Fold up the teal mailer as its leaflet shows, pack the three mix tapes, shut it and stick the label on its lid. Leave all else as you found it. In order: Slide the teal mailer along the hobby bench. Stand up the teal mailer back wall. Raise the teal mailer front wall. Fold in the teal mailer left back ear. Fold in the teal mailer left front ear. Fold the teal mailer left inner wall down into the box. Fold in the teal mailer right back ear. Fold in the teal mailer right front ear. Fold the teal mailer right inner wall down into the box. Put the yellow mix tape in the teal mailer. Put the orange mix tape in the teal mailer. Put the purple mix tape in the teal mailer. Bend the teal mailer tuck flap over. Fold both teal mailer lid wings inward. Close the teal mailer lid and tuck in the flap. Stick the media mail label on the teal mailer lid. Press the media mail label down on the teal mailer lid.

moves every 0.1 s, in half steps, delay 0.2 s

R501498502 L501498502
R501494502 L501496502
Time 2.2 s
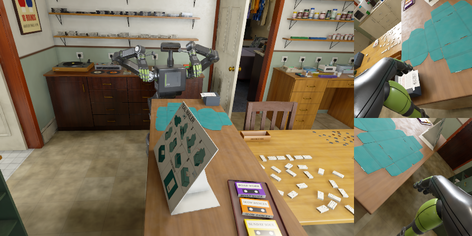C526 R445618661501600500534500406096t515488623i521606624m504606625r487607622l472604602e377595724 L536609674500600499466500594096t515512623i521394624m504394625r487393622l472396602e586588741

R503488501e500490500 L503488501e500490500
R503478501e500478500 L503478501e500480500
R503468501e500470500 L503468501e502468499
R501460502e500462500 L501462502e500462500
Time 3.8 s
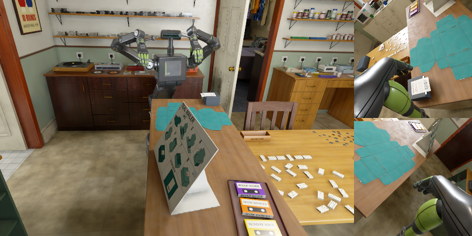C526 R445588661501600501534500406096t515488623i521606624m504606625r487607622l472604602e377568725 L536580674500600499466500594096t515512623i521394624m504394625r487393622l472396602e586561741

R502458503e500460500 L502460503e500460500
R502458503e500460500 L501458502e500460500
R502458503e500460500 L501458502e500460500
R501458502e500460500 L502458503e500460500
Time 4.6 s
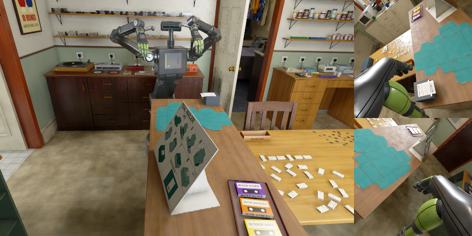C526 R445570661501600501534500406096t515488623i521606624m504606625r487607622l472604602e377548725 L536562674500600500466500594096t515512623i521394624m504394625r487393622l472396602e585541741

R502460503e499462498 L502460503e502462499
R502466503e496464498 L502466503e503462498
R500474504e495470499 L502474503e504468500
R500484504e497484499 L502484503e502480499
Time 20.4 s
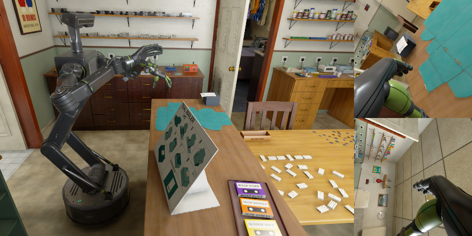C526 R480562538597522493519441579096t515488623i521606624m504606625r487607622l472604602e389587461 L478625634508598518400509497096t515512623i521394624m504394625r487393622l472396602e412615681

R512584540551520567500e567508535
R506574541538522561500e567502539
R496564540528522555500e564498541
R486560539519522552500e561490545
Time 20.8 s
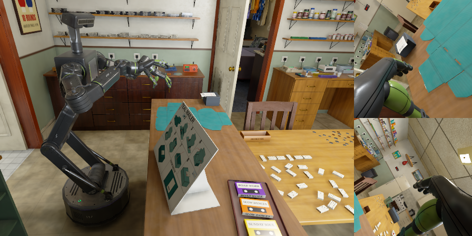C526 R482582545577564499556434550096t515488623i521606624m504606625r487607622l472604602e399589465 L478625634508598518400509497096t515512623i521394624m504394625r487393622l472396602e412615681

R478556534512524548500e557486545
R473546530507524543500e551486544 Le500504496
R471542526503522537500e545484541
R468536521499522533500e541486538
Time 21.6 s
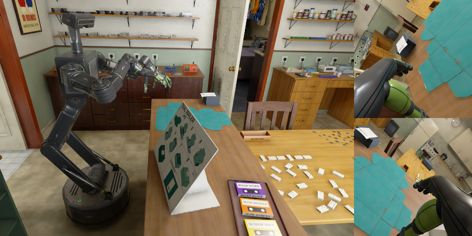C526 R470605557523597492597479514096t515488623i521606624m504606625r487607622l472604602e422582484 L478624634508598518400509497096t515512623i521394624m504394625r487393622l472396602e412615681

R477508504491512512500
R480502502493510509500
R485502502494508506500
R491500501496504505500
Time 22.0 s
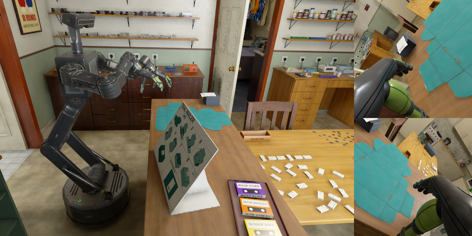C526 R465607558512598485599489505096t515488623i521606624m504606625r487607622l472604602e426580489 L478625634508598518400509497096t515512623i521394624m504394625r487393622l472396602e412616681

R493500500e501494502
Re500492500
hold
hold
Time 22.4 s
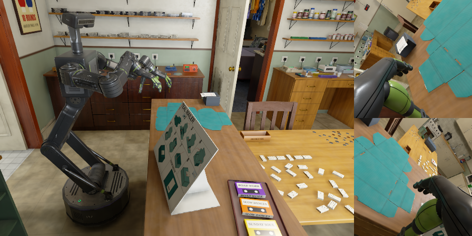C526 R464608558509598483600491504096t515488623i521606624m504606625r487607622l472604602e427579490 L478625634508598518400509497096t515512623i521394624m504394625r487393622l472396602e412616681

R498498501500502500500
Lt502499500i500499499
Lt527482502i501494497m500494499r500498500
Lt554452492i503477488m500480496r499489496l498497498
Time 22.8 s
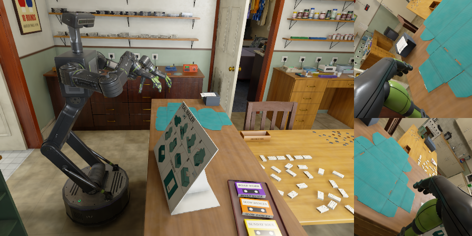C526 R464608558509598483600492503096t515488623i521606624m504606625r487607622l472604602e427579491 L478625634508598518400509497096t516512623i521394624m504394625r487393622l472396602e412616681

Lt556425473i504470481m500466488r497476488l495493495
Lt524412456i504474480m500467484r496472483l491486489
Lt488429459m500480486l490484486
Lm501490491r498490492l493489489
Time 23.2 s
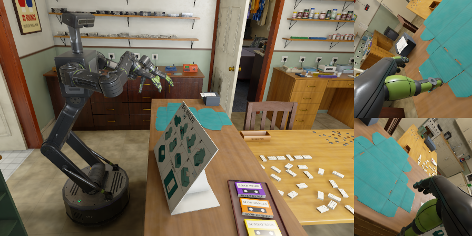C526 R464608558509598483600491503096t515488623i521606624m504606625r487607622l472604602e427579491 L478625634508598518400509497060t581438599i525365606m504360614r485370611l467390599e412616681

Li501495495m501492492r499492492
Lt492495497m500495495l499500499
Rt502501500i500501499 Lm500497497l500499499
Rt527518502i501506497m500506499r500502499 Lt498499500i500499498l499497496
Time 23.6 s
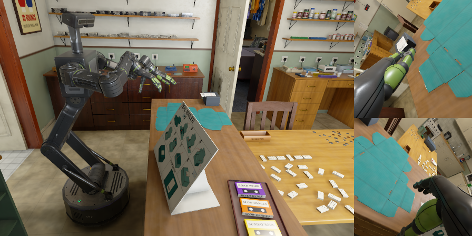C526 R464608558509598483600491503096t515488623i521606624m504606625r487607622l472604602e427579491 L478625634508598518400509497030t557397575i527357597m505348603r483357599l461381590e412616681

Rt554548492i503523488m500519496r499511496l498503498 Lt500499500i500499498l499497496
Rt556576473i504530481m500534487r497525488l495507495 Ll499497497
Rt524588456i504526480m500533484r496528484l491514489 Li500499498l499497496
Rt488571459m501522486l490516486 Lt501500500
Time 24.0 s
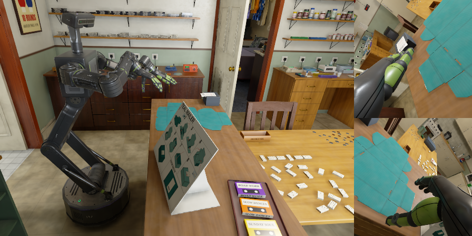C526 R464608558509598483600492503080t570532616i524627613m504627621r486619617l470606601e427579491 L478625634508598518400509497029t556396575i526358599m504347602r483356598l461380589e412616681

Rm501510491r498510492l493511489 Lt499500500l500498497
Ri501505495m500507493r499508492 Lt500500499
Rt492505498m500505495r499506493l499500499 Lt497499500
R508508493l500501498 L507510500t500499500
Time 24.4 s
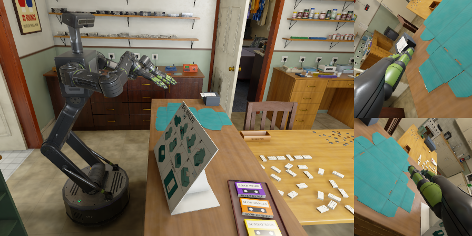C526 R464608558509598483600491503029t560602575i526641599m505650605r483641602l461619590e427579491 L478625634508598518400509497029t557397574i526359600m504347602r483356598l461380589e412616681

R532532476i500501498l499503496 L534538499t499500500
R551552461t499501499i500501498l499504496 L558564496498500501500t501500500
R560562456 L569574494t498499500
R560562456499498498500i500501498l500501499 L568574497t496498500
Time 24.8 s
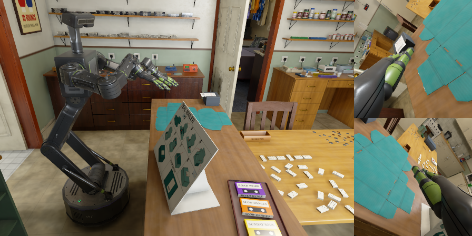C526 R470614553509598483600492503029t556604575i527643598m504653602r482644597l461619590e424583487 L485632634507598518400508497029t557397574i526359600m504347602r483356598l461380589e412618679

R558560457l500500499 L564576502t499500500
R558558457l500500499 L558580508t499500500e504510475
R556560458l500500499 L553582511t502501500e505510474
R558560457l499503496 L542570512t501500500e505510476
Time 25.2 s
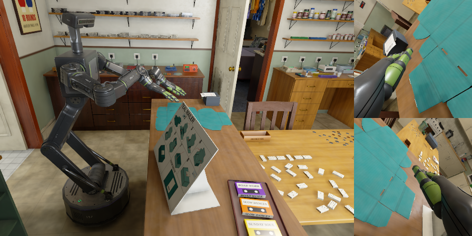C526 R484628543509598483600492504028t556604574i526641600m504653602r482645597l461619589e420589482 L499650633507598517400507497028t554396574i526359600m504347602r483356598l461380589e413621673

R559562458 L523538507
R558562461499500498500
R555566472e510520517 Lt501500500
R553572483 L497498502
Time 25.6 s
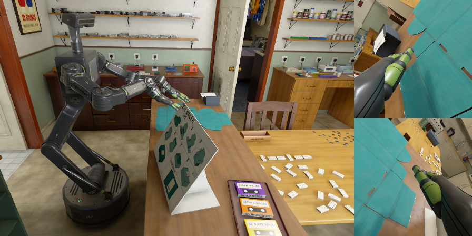C526 R497642533509598483600492503028t556604574i526641600m504653602r482645597l460620589e418594482 L505659635507598517400508497028t556396574i526359600m504347602r483356598l461380588e414622670

R550576491 Lt499500500
R542566496 Lt497499500
R522534501
R504506502 Lt499500500
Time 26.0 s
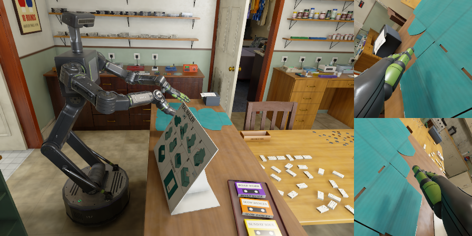C526 R508658530509598482600491503028t556604574i526641600m504653602r482645597l460620589e421600487 L505659635507598517400508497028t556396574i526359600m504347602r483356598l461379588e414622670

L496496500
R497496502500500500500
Lt501500500
hold
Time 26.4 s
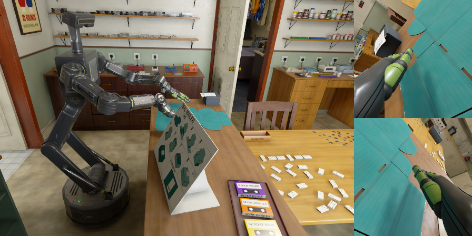C526 R509659530509598483600491503028t556604574i526641600m504653602r482645597l460620589e422600488 L505659635508598517400508497028t555396574i526359600m504347602r483356598l461379588e414622670

hold
hold
R497494502
R495492503
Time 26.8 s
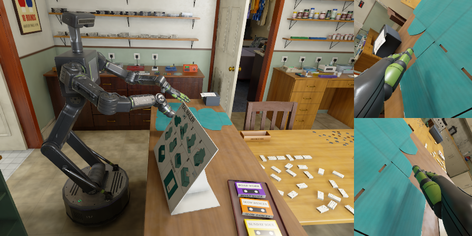C526 R509659530509598483600491503028t556604574i526641600m504653602r482645597l460620589e422600488 L505659635507598517400508497028t556396574i526359600m504347602r483356598l461379588e414622670

hold
hold
hold
R497522499 L497522502
R496546500 L497546502
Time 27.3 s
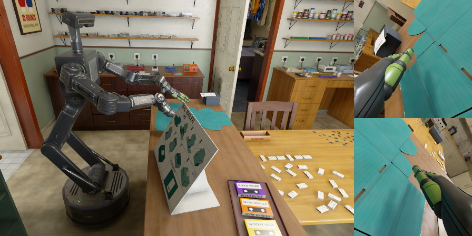C526 R508658530509598483600491503028t556604574i526641600m504653602r482645597l460620589e422600488 L505659635508598517400508497028t556396574i526359600m504347602r483356598l461379588e414622670

R496546500 L498548504
R497530499 L498530504
R490514506 L491514496
R478504513 L478504490
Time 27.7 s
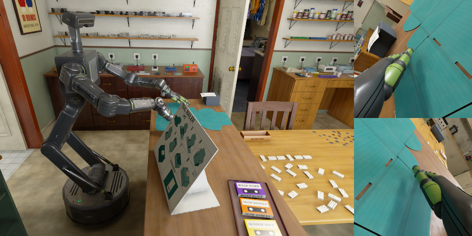C526 R508666530509598483600491503028t556604574i526641600m504653602r482645597l460620589e421604489 L505667635507598517400508497028t556396574i526359600m504347602r483356598l461379588e412625669

R460498512e492494486 L455502491
R443496506500498500500i501502497e482494473 L436500501500498500500i502498498
R435496504500496500500e475498469 L424500505i502498497
R435498504i501502497 L422500506499498503500
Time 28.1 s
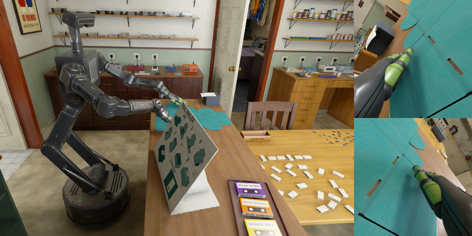C526 R503668532510598482600491503028t556604574i526642600m504653602r482645597l460620589e419604486 L499668634508598517400509496029t556396574i525357598m504346602r483356598l461379588e408629672

R436500505501498502500i501503496 L427498506499498503500i501499497
R437500507501498502500i501503495 L429500505501496502500i501499497
R436498505500496500500i501503495 L427500506i501499497e467510531
R436498505i501503495 L427498506499498503500i500499496
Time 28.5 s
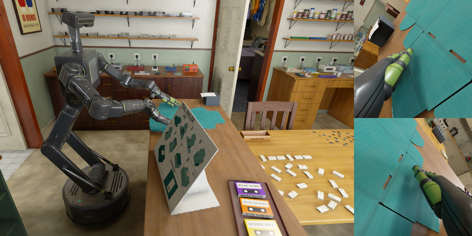C526 R489668533510598483599491505028t556604574i527642599m504653602r482645597l460620589e412604479 L483668635508598517401509495029t556396574i527357597m504347602r483356598l461379588e399633680

R436498505i500503496 L427498506499498503500i500498496
R441498507499498503500i500502497e484494484 L431498506i500497494
R464498505i500501498 L458500504501498502500i500498496
L485500502i499502503
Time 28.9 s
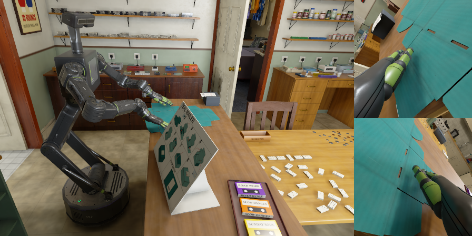C526 R475668534511598483599490507029t556604574i527643598m504653602r482645597l460620589e407604475 L468668636508598517401509493030t556396574i528355594m504346602r483356598l461379588e391635686

R500500500500500500500i500503496 Li499503505
Ri500502497
Ri500502497 Li500502503m500501501
Ri500502497 Li500501502
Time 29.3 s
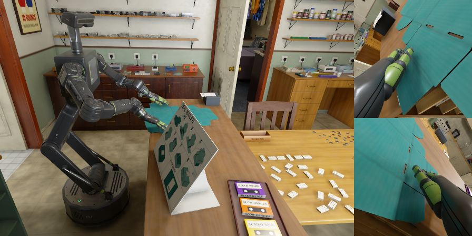C526 R473668534510598483599491508028t556604574i527642599m504653602r482645597l460620589e407604475 L464668636507598518401509492030t556396574i527355594m504346601r483356598l461379588e390635687

Ri500502496 Li500501502m500501501
Ri500502496 Li500502503
R497500499i500502495
Li500501502
Ri500501497
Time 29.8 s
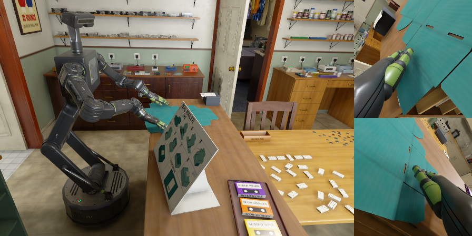C526 R472668534510598483599491508028t556604574i527642599m504653602r482645597l460620588e407604475 L464668636507598518401509492030t556396574i527355595m504346602r483356598l461379588e390635687

Ri500500501
Ri500498504 Li501502502
R505486501500498500500i500499502 L500488500499498503500i501502502
R518466499500496500500 L505468497499494503500
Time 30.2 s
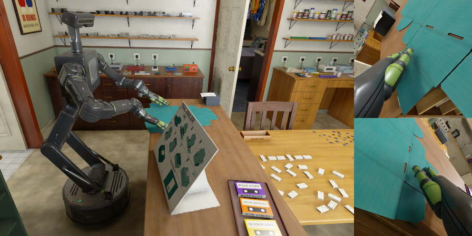C526 R472668534510598483599491508030t556604574i527644595m505653602r482645597l460620588e407604474 L464668636508598518401509492030t555396574i526356596m504347602r483356598l461379588e390635687

R540462493500492500500 L516466488500486500500
R565476487500486500500 L527480479500476500500i500497496
R578492487500482500500 L529498478500476500500i500497496
R585496487500482500500 L520512483500482500500
